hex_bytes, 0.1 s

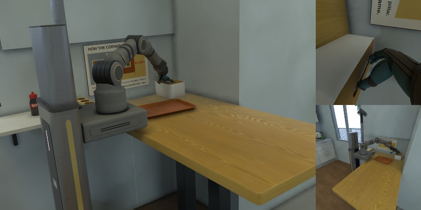R 46 374 1925, 62 65 45, -54 -6 84, 66, tips 13 0 104, 18 78 105, 3 78 105. Base. Camera 414, -2 26 96, 100 6 0

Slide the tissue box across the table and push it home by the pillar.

80581C7FE8008008002DA800800800800800800800800800800800800
